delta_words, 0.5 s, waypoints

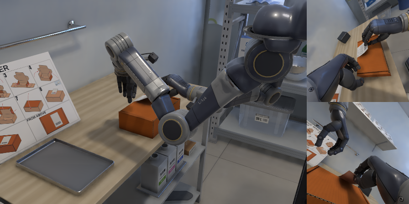R 27 480 1107, -72 53 45, -44 -85 30, 0, tips 15 39 123, 22 50 125, 5 51 125, -12 49 121, -28 49 109. L -71 460 1003, 0 100 -6, -10 -6 -99, 30, tips 15 -25 124, 21 -69 125, 4 -70 125, -12 -70 122, -28 -72 109. Base. Camera 1372, 1 43 90, 100 -2 0

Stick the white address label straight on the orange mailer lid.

R right 14 down 30 near 8 tipnear 3 tipright 6t500505498i499496498m500497498l500500500 L right 39 down 21 away 110 tipaway 2 cw 11 open 1t500500500i500500500m500500500r500499500l500500500 B500500500
